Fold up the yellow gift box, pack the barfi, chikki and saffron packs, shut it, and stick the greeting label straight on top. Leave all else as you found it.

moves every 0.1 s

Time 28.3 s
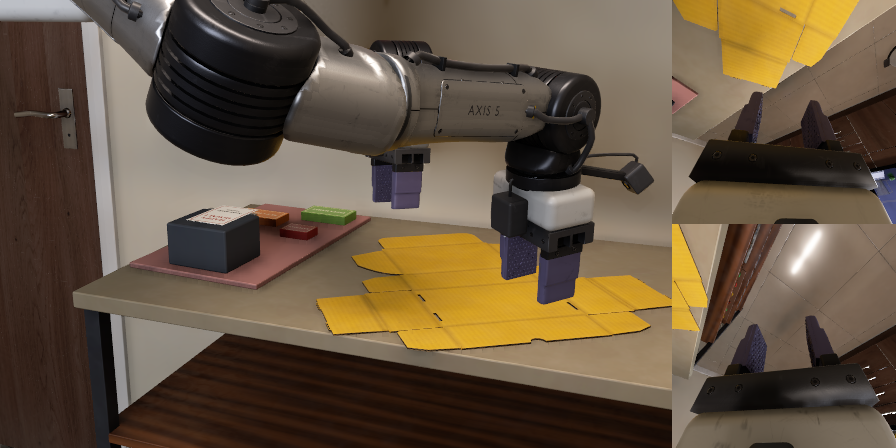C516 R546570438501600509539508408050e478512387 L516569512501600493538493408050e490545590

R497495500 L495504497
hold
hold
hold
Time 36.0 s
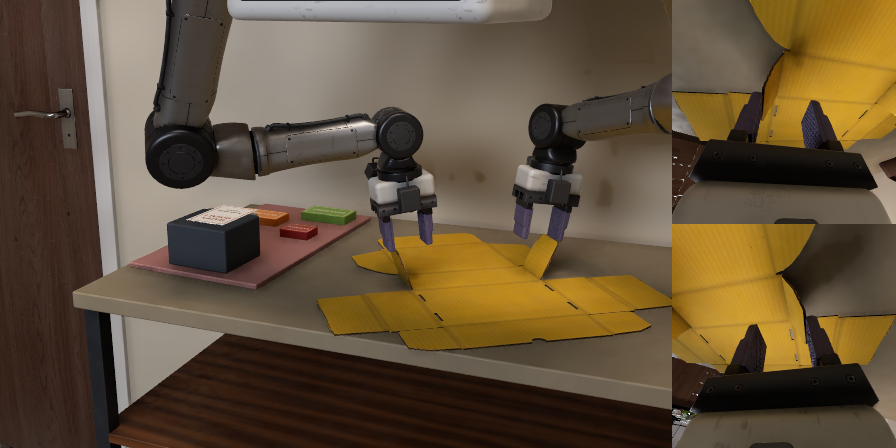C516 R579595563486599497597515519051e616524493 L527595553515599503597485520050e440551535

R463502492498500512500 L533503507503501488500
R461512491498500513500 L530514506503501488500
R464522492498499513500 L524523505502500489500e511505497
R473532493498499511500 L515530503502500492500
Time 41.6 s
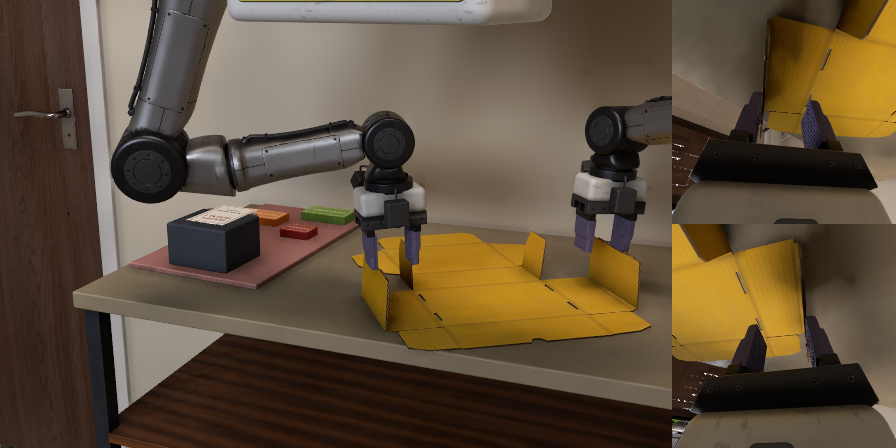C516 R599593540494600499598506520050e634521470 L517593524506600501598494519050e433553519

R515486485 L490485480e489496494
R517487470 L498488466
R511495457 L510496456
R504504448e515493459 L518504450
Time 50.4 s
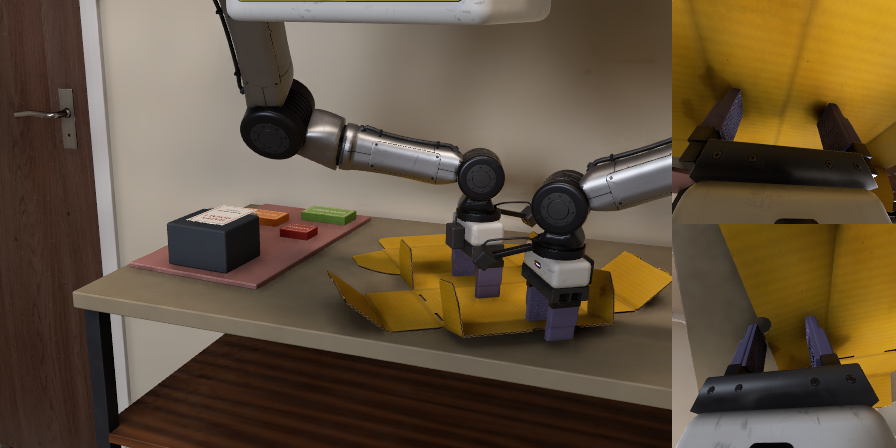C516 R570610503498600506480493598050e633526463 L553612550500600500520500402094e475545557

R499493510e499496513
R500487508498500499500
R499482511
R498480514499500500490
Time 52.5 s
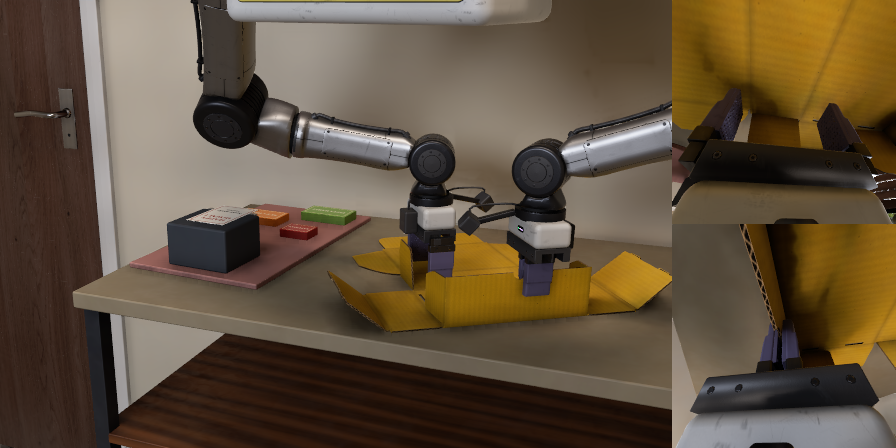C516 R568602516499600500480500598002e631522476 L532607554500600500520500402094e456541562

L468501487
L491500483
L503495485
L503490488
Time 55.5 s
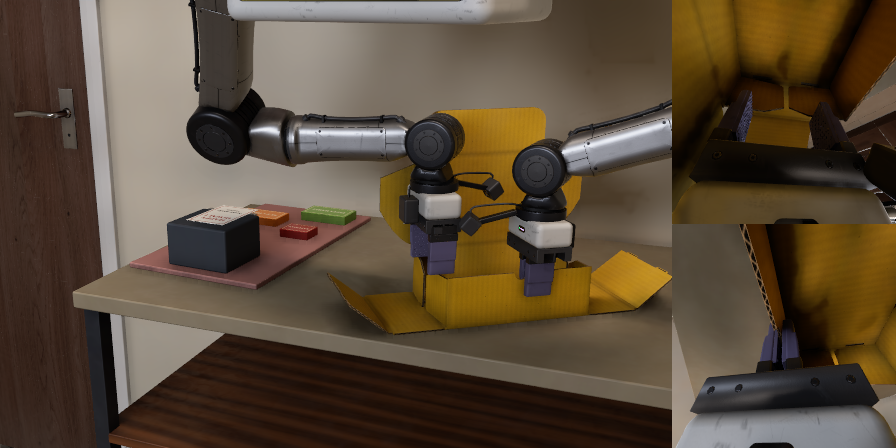C516 R568602515500600499478501597002e631522476 L532595527500600501519500402072e455546554

R500498500501501500500 L503511501
R501486500501502501500
R505473500501502502500
R516466505499508503500
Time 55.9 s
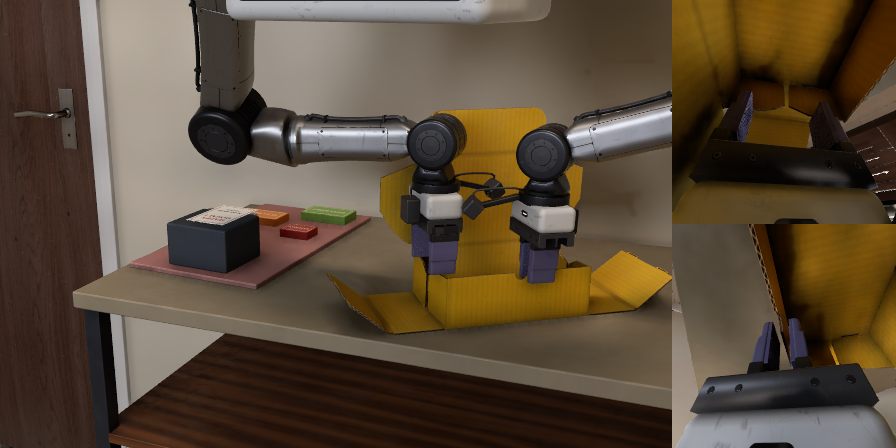C516 R569595516498600500480500598015e633519475 L532595527500600501520501402071e456546554

R526467511496516505500
R535478517494525506500
R540490521494531507500
R541497523494534507500
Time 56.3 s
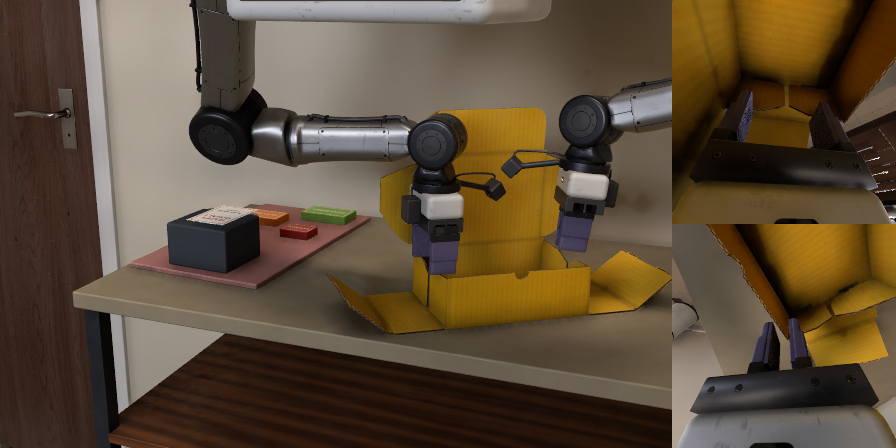C516 R584587523487599495518507598015e640512470 L533595527500600501520501402071e456546554

R542499524494534506500
R542500524493533505500
R544503524492534505500
R546507525491533505500e499499505
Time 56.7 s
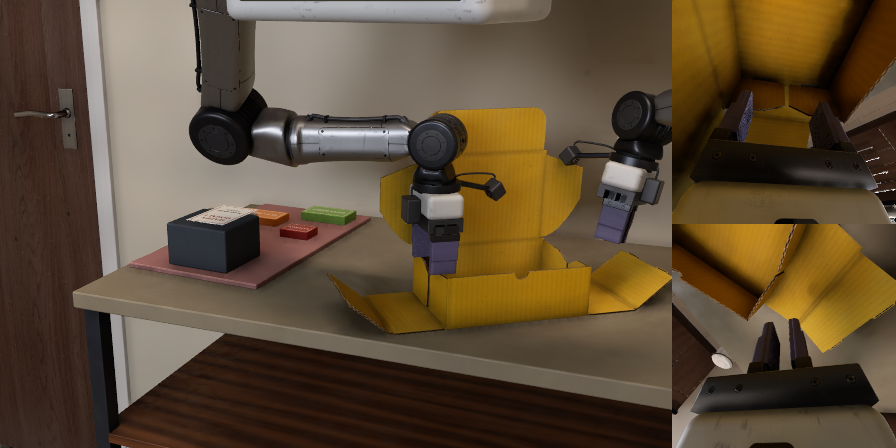C516 R601587533476597493560520577015e642511466 L533595527500600501520501402071e456546554

R547512526490533504500e495501512
R549514528489533504500
R548516526489532503500
R543515523490528503500
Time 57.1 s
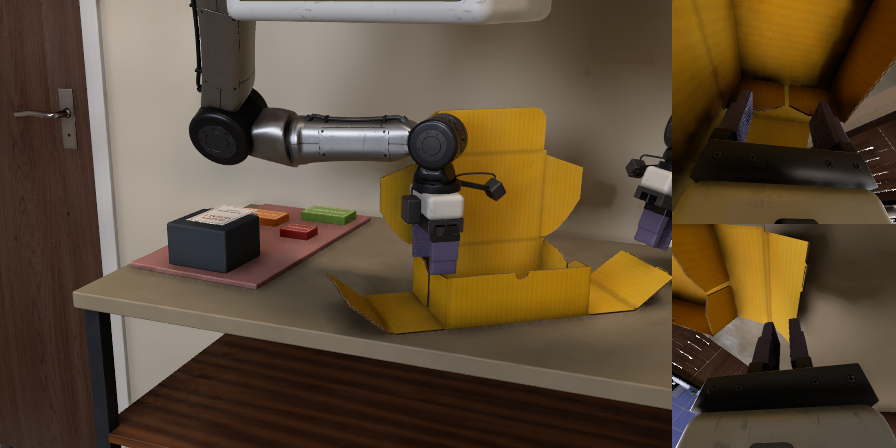C516 R621593544467594492586534538015e639513473 L533595527500600501520501402071e456546554

R535513519491523502500
R521508511495514501500
R508503504
hold
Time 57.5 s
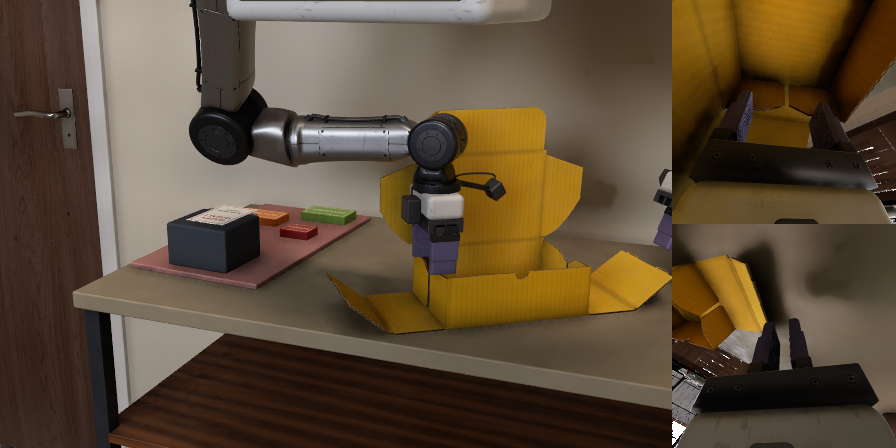C516 R629596548463593492590538520015e634515480 L533595527500600501520501402071e456546554

hold
L500500499500500500500
hold
hold
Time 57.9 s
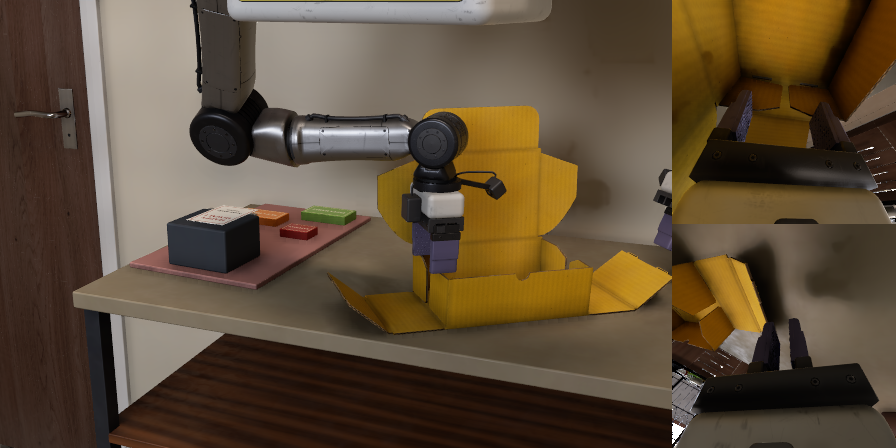C516 R629596548463593492590537521015e634515480 L533594527499600501520501402072e456546554

hold
hold
L500500500
hold
hold
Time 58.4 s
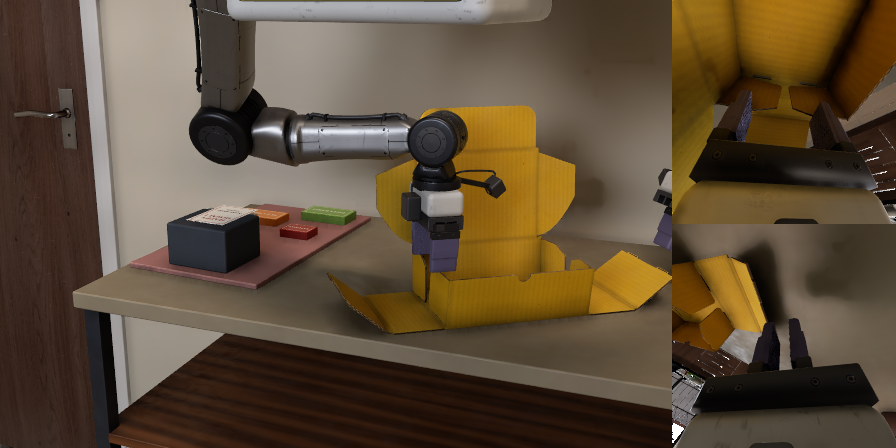C516 R629596548463593492590537521015e634515480 L533594527500600501520501402072e456546554

hold
hold
L500500500
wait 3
R499502500 L500502500500500500512
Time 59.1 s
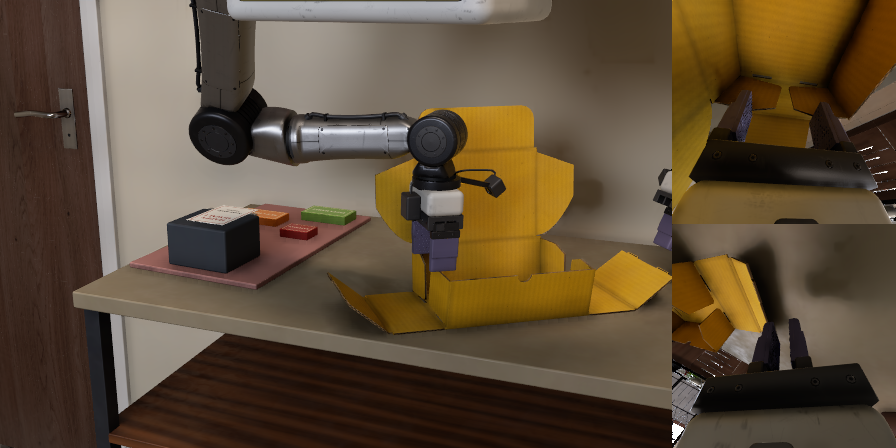C516 R629596548463593492590537521015e634515480 L533593527500600501520501402072e456546554

R496512499 L501509501
R492524498 L501515502499500500500
R489530497 L499516501
R488528497 L496518501
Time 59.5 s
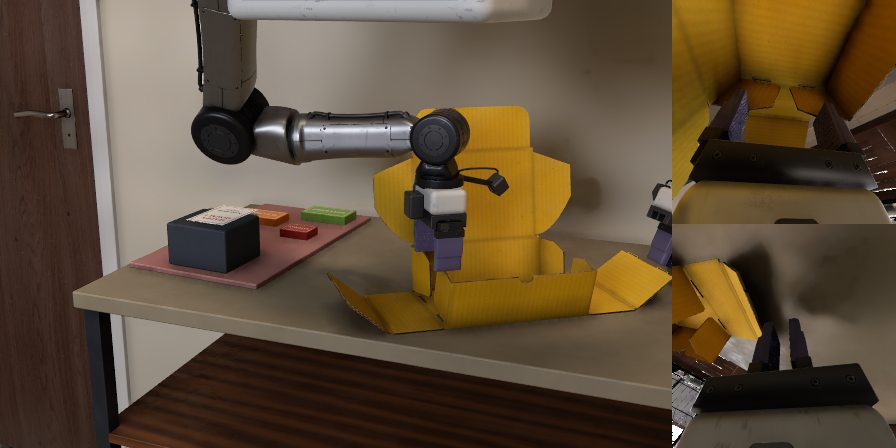C516 R626604547463593492590538521015e629519482 L534593527500600500519500402082e456546554

R488517497
R486507496500500500507
R480499494
R472498491500500500517
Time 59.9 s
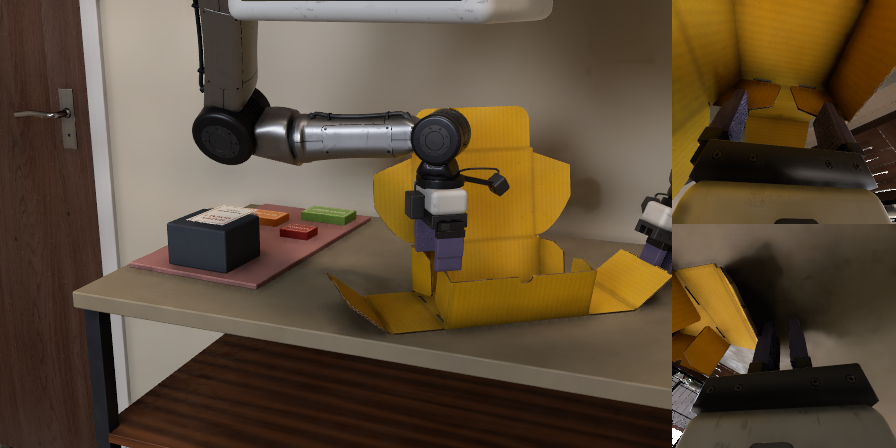C516 R622607547464593492591537521014e628522481 L534593527500600501519501402083e457546554

R466499490
R466500490499499500527
R480487495e510492494
R487478496500500500522
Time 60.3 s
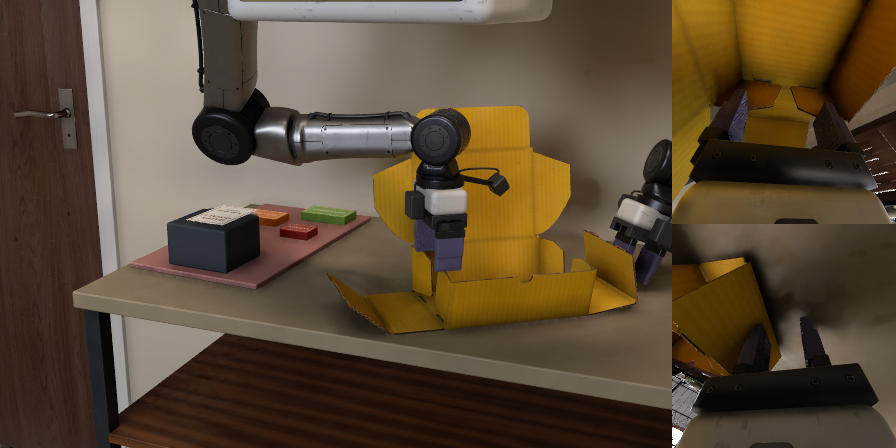C516 R611605544464593492591537521043e631521477 L534593527500600501519501402082e457546554

R485475496
R481475495500500501512
R475477493
R469481492
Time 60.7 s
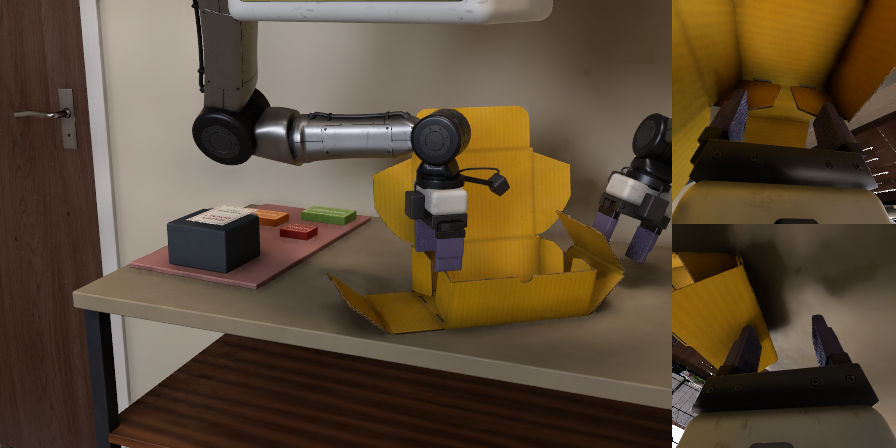C516 R604595542464593492591537521064e636517473 L534593527500600501519501402083e457546554

R465487491
R464493490500500501492 L494518499499500500496
R466503491
R470512492499500500485
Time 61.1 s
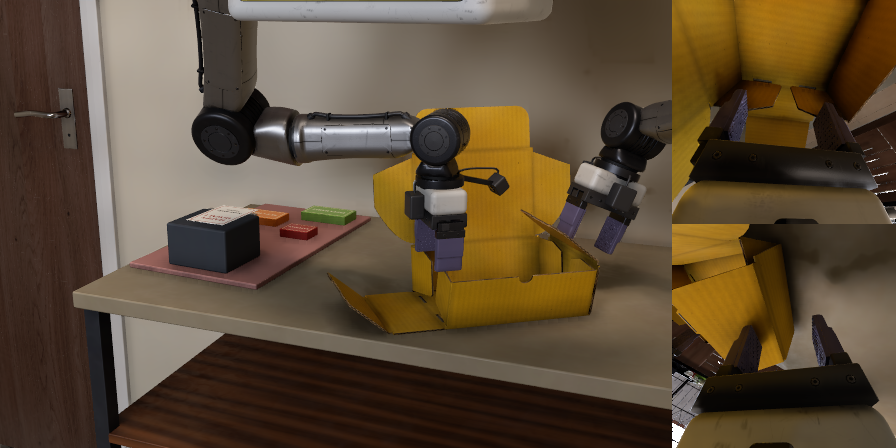C516 R590591539463593492590537521064e635518472 L534593527501600501519501402083e456546554

R476516493500500498500e492508506
R480517494501500496483
R485518495502500493500
R490518496502500490489
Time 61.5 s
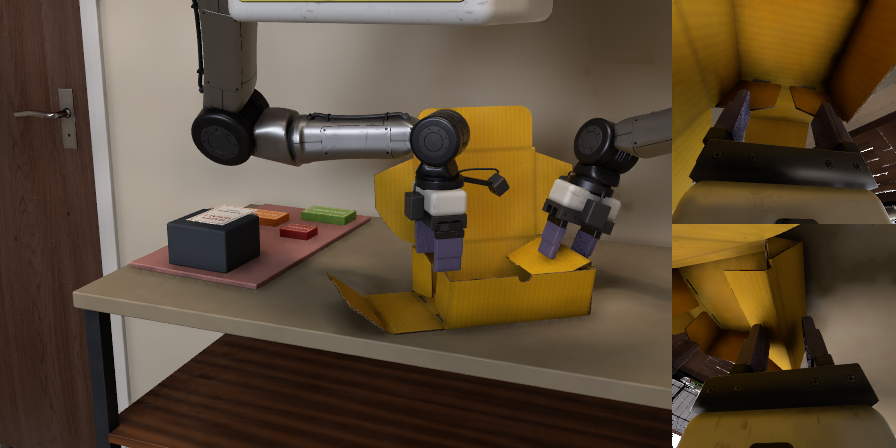C516 R582598537468595493592532521043e632521474 L534593527501600501519500402077e456546554

R496517498503500488500
R498517499503500488490
R498518498503500489487
R499519498502500489490
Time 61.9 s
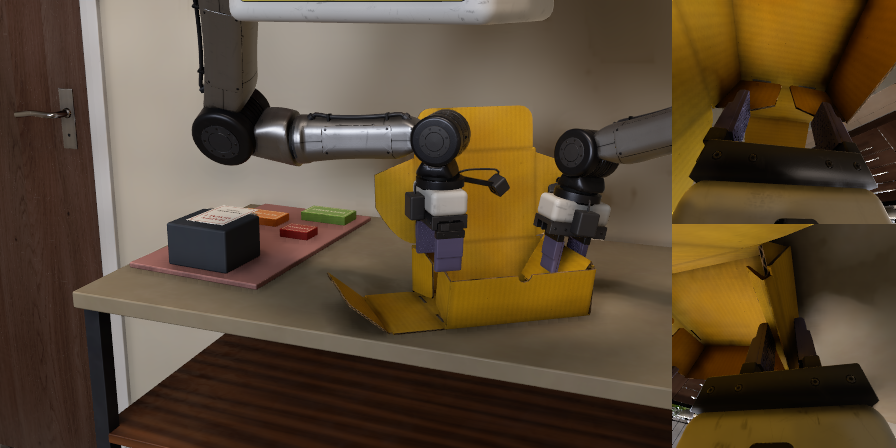C516 R583601538486599497596515522025e630522477 L534593527501600501519500402077e456546554

R501521499502500491490
R504523499502500492490
R505523500502500493490
R506523500501500494490
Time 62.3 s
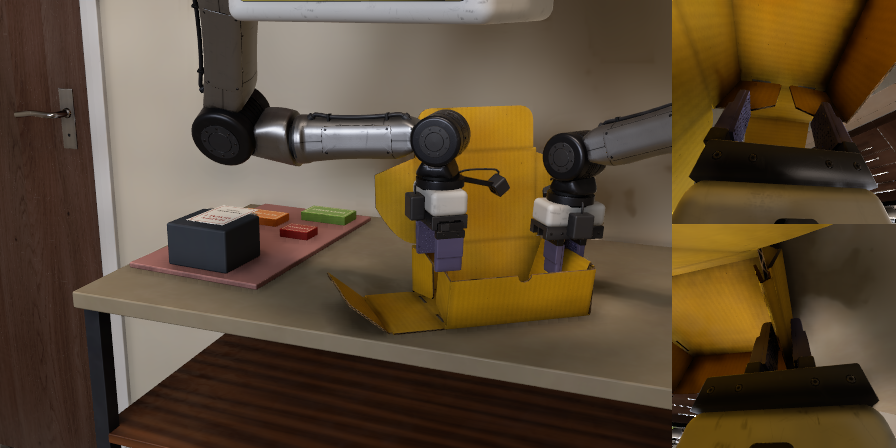C516 R584602538496600499597504522019e629522478 L534593527501600500519500402076e456546554

R505522499501500496491
R505521499501500497491
R504523498
R503528498
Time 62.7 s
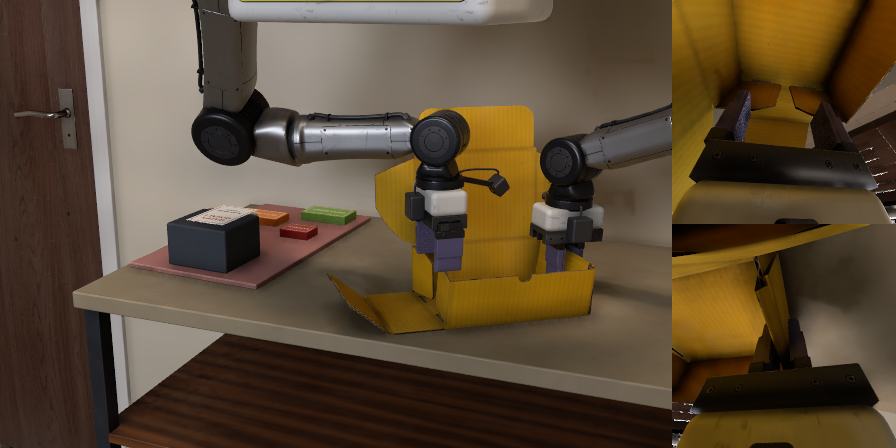C516 R584604538499600500597501522014e628523479 L534594527501600500519500402075e456546554

R503530497
R503528496500500499494
R503522496
R503520495499500499504
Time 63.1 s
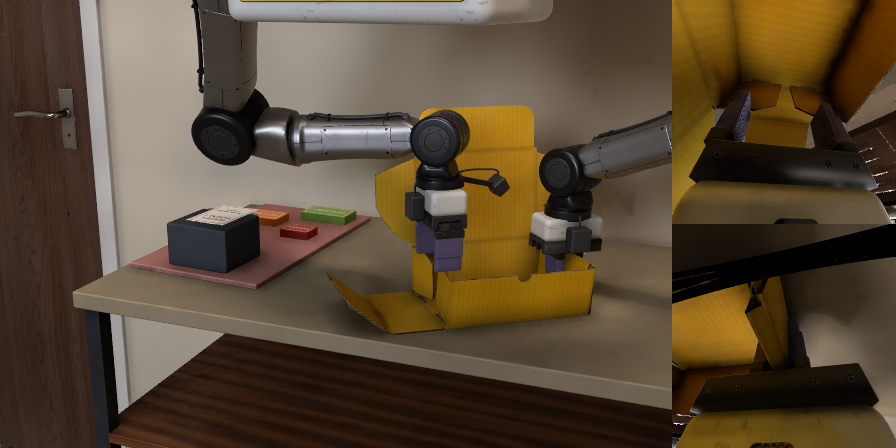C516 R584608539499600501598501522012e627525479 L534594527501600500519500402075e456546554

R503514495
R503508495500499499504
R503507495
hold
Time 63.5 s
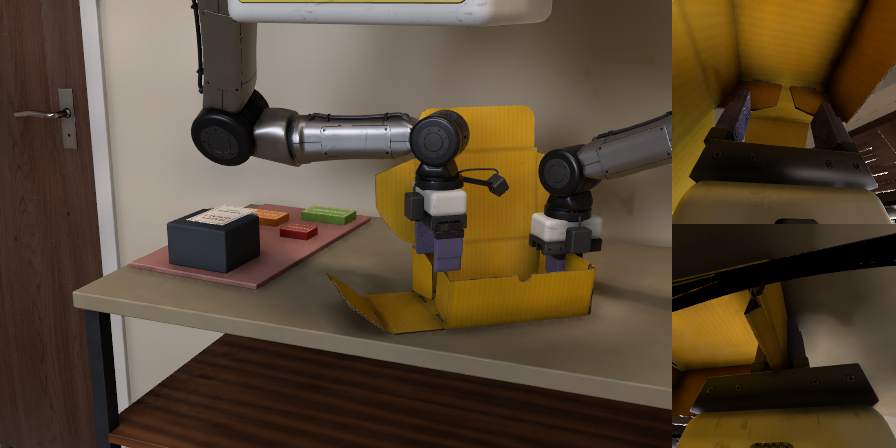C516 R585608539500600501597500522011e627525479 L534594527501600500519500402076e456547554

hold
hold
hold
hold
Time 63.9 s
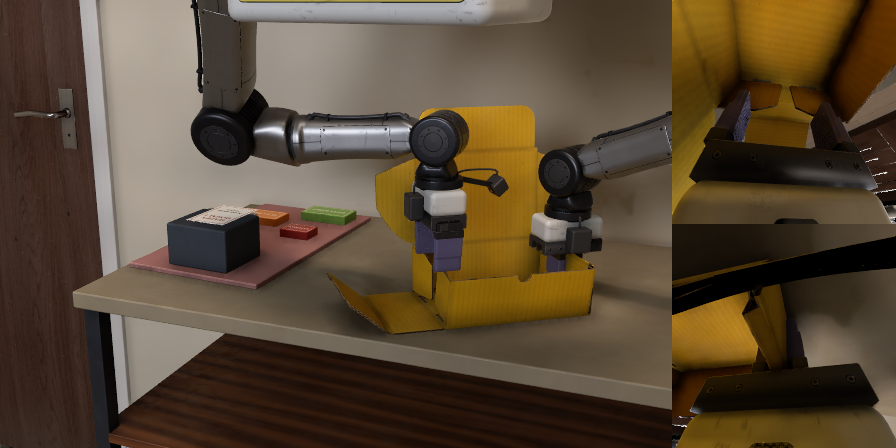C516 R585608539500600501597500522009e627525479 L534594527501600500520500402076e456546554

R502507495499500500504
hold
hold
hold
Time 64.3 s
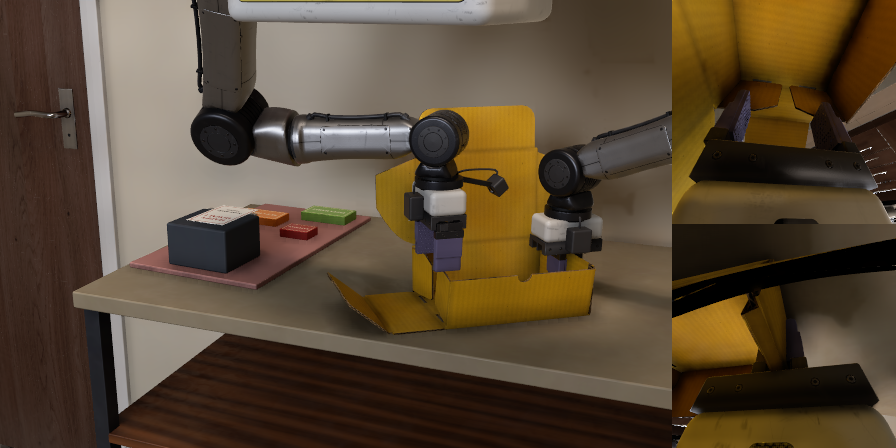C516 R585608539500600501598500522009e627525479 L534594527501600500519500402076e456546554

R501507495
R501510495499499500504
R501515495e496502501
R501518495
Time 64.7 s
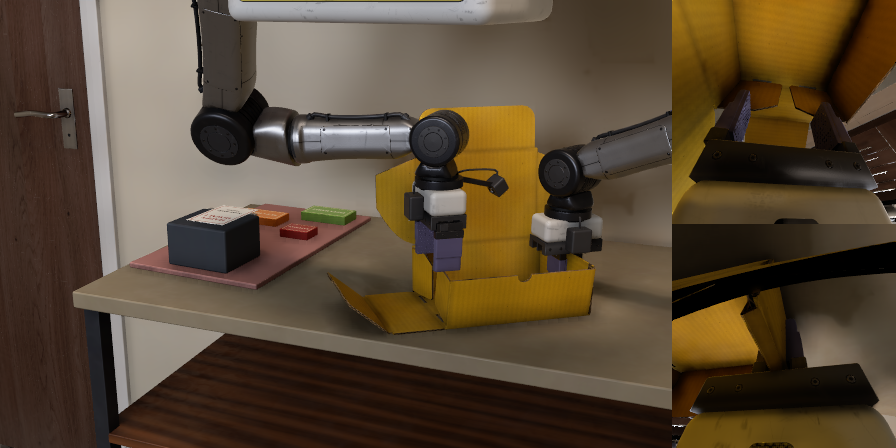C516 R585608539500600501597500522008e626525479 L534594527501600500519500402076e456546554

R501522495
R501522495
hold
hold
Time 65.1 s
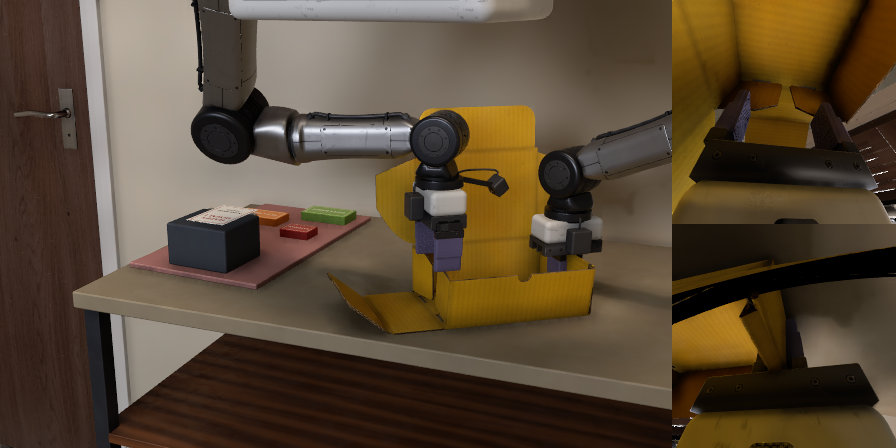C516 R585608539500600501597500522009e626524479 L534594527501600500519500402076e456546554

hold
R501514495
R501507495
R501505495
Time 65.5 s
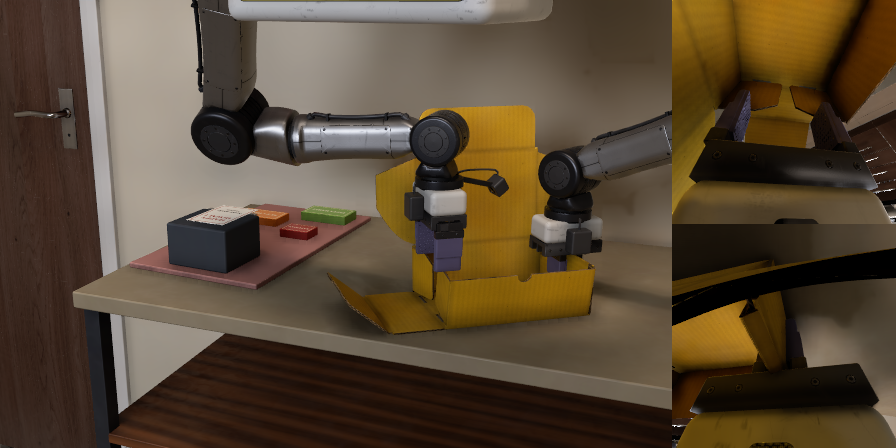C516 R585609539500600501597500522008e626525479 L534594527501600500519500402076e456546554

L494516499
hold
hold
R499501498500500500500
hold
hold
hold
R499501498
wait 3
R499501498500500500509 L495516499500500501490
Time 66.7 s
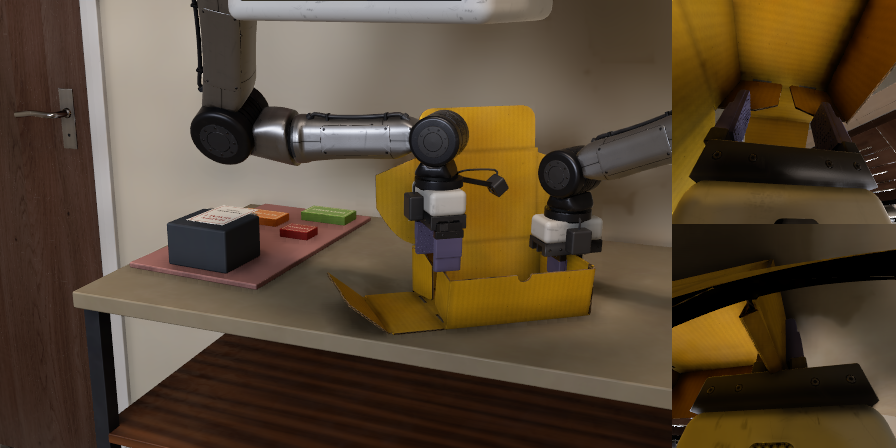C516 R585608539500600500598500522008e626525479 L534594527501600500519500402076e456546554

hold
hold
hold
hold
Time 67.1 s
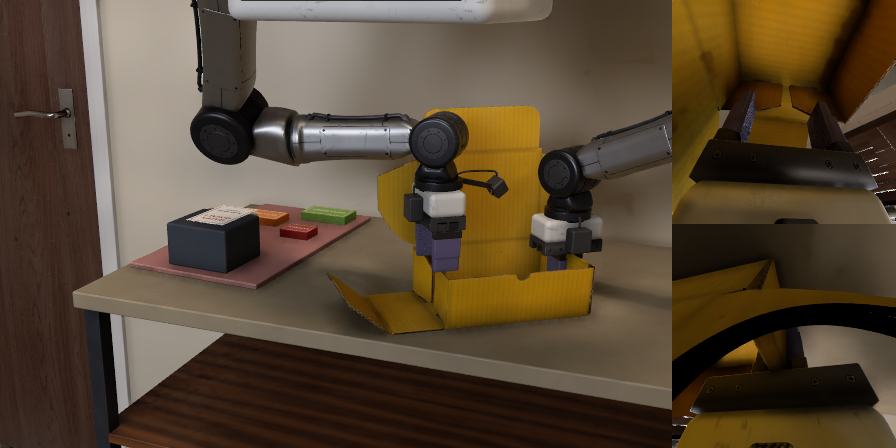C516 R585608539501600500598499522009e626524479 L534594527501600500519500402064e456546554

hold
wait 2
R500507497 L495513499499499501500
R501513496
R501517496
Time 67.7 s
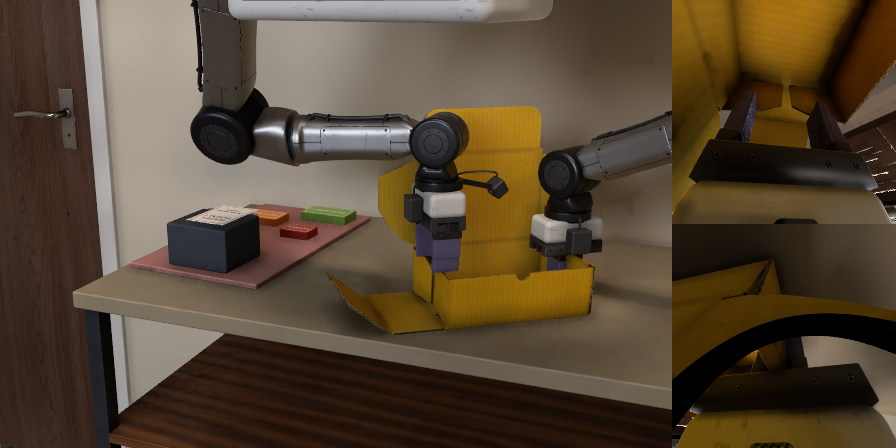C516 R585609539500600500598500522009e626525479 L534594527501600500519500402065e456546554

R501520495
R501519495500499500500
hold
hold
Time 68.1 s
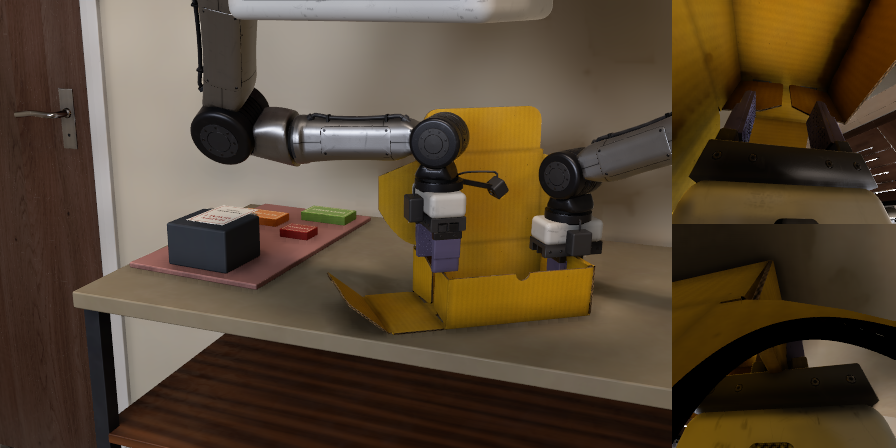C516 R585609539500600500598500522009e626525479 L534594527501600500519500402064e456546554

R501518495
hold
hold
R501513495
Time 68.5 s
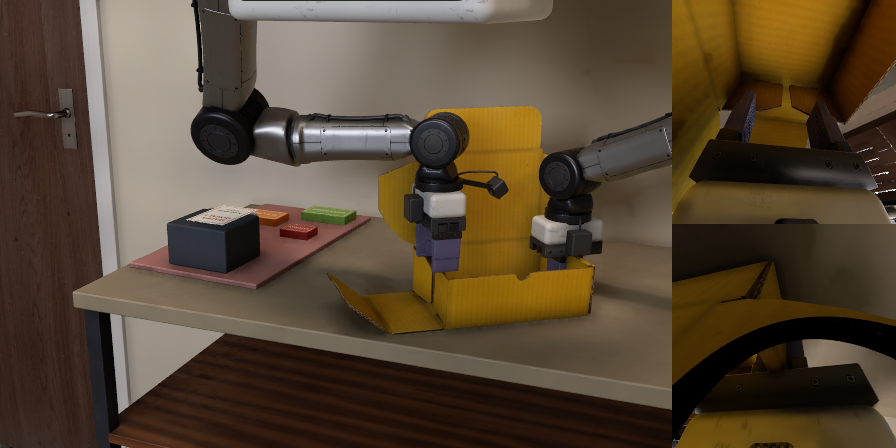C516 R585609539500600501598500522009e626525479 L534594527501600500519500402064e456546554

R501508495
R501507495
R501507495
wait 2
L491498495499494501460
